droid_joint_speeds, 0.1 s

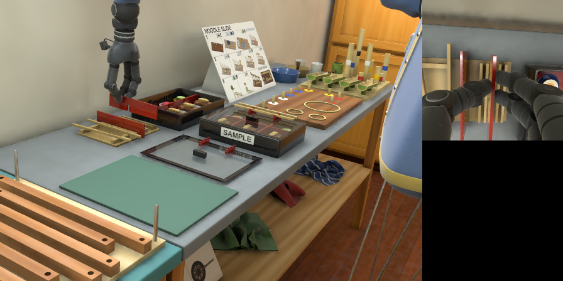R joints 106 23 -123 77 -69 13 -115, 943 -211 96, 8 -8 -99, -20 -98 6, 0, tips 0 -11 176, 15 11 177, -15 11 177. Torso joints 658. Camera 196 1080 520, 30 -89 -35, -93 -35 8

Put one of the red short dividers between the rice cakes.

[0.11, 0.41, -0.06, 0.27, -0.01, -0.08, -0.17, 1.00, 0.000, 0.000, 0.000, 0.000, 0.000, 0.000, 0.000, 0.000, 0.000, 0.001]
